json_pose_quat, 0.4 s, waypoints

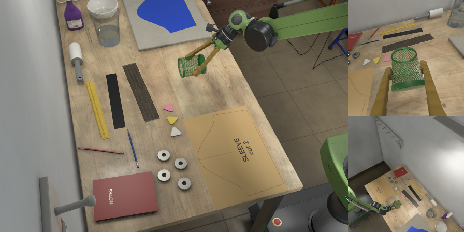R 573 -572 110, 73 1 -68, 1 -100 -1, 81. Camera 931 426 1163, -16 -58 -80, -96 27 0
{"arm": {"position": [0.573, -0.572, 0.110], "rotation": [0.005, -0.918, -0.001, -0.397], "gripper": 0.081}}

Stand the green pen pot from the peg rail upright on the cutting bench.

{"arm": {"position": [0.572, -0.573, 0.086], "rotation": [0.005, -0.920, -0.001, -0.392], "gripper": 0.072}}
